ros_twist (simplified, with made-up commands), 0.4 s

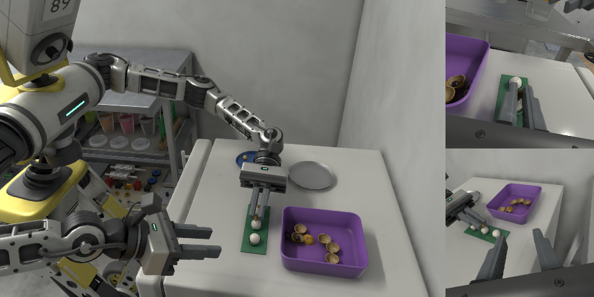R 514 -246 988, 76 49 -43, 57 -82 7, 38. L 571 -65 894, -2 -94 -34, -100 2 0, 9. Base. Camera 651 -635 1467, -22 80 -56, 97 24 -3

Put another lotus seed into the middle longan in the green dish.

right_twist: {linear: {x: 0.000, y: 0.000, z: 0.000}, angular: {x: 0.00, y: 0.00, z: 0.00}}
right_gripper: {position: 0.038}
left_twist: {linear: {x: 0.001, y: -0.001, z: -0.013}, angular: {x: -0.02, y: 0.00, z: 0.00}}
left_gripper: {position: 0.009}
cmd_vel: {linear: {x: 0.000, y: 0.000}, angular: {z: 0.000}}
